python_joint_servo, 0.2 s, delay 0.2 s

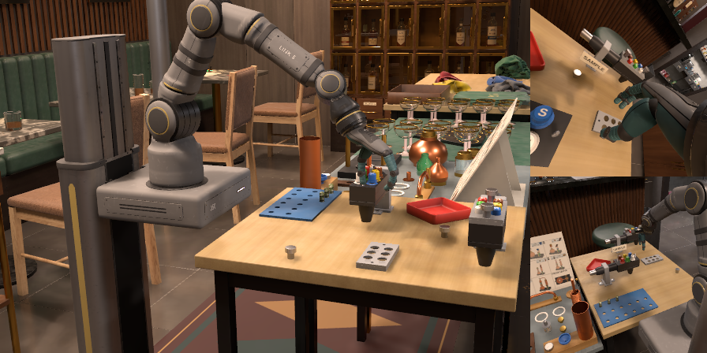R joints 10 21 7 104 -30 23 39, 560 -50 128, -1 1 -100, 94 -33 -2, 49, tips 13 9 105, 20 71 105, 6 71 105. Torso joints 519. Base. Camera 857 -1341 488, -38 89 -25, 92 38 -3
arm.servo_j([0.175, 0.368, 0.120, 1.812, -0.516, 0.396, 0.684])
arm.gripper.move(0.049)
arm.move_thumb(0.013, 0.009, 0.105)
arm.move_index(0.020, 0.071, 0.105)
arm.move_middle(0.006, 0.071, 0.105)
torso.move(0.519)
base.move(0.000, 0.000, 0.000)

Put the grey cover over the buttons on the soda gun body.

arm.servo_j([0.726, 0.713, 0.527, 1.641, -0.397, 0.263, -0.037])
arm.gripper.move(0.067)
arm.move_thumb(0.013, 0.000, 0.105)
arm.move_index(0.020, 0.079, 0.105)
arm.move_middle(0.005, 0.079, 0.105)
